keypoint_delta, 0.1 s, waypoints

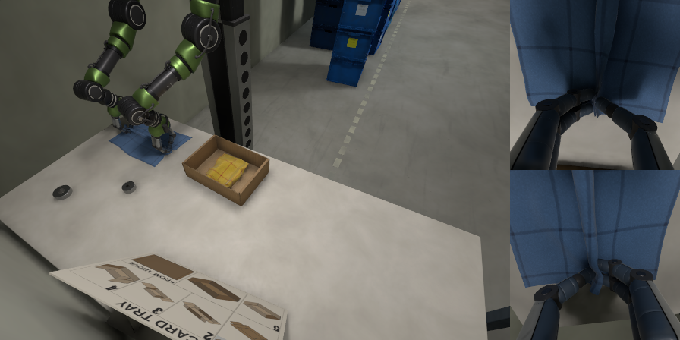R -590 678 848, -2 100 -1, -52 -2 -85, 0, tips 0 -7 142, 12 7 144, -12 8 144. L -380 678 718, -1 100 -1, 52 2 85, 0, tips 0 9 142, 12 -9 144, -12 -8 144. Base. Camera 693, -1 76 66, 100 2 0

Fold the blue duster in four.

R502500504t500505498i500496499m500496499 L502500502502500504498500496t500495498i500505499m500504499 B500500500
